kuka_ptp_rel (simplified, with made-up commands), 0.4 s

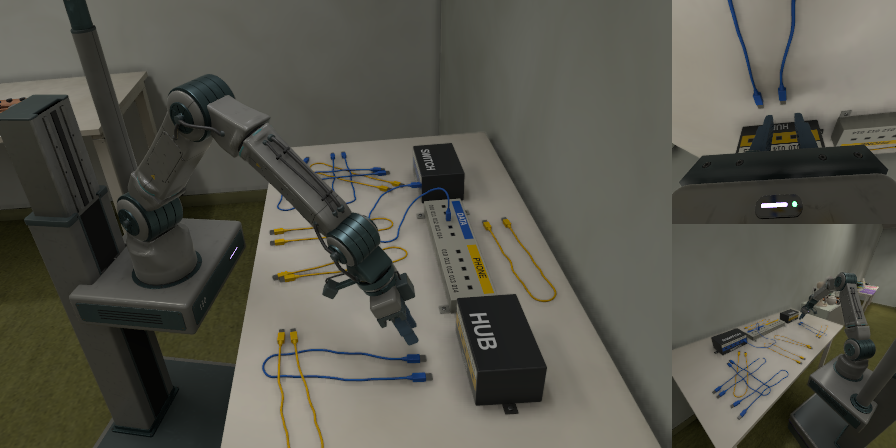R joints 24 36 1 90 22 35 -50, 661 -208 77, 40 7 -92, -18 98 -1, 30. Torso joints 407. Base. Camera 752 -987 816, -22 81 -54, 97 21 -8

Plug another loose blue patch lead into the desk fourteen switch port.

PTP_REL {A1 0.69, A2 3.49, A3 1.18, A4 1.28, A5 1.01, A6 -4.97, A7 -1.18}
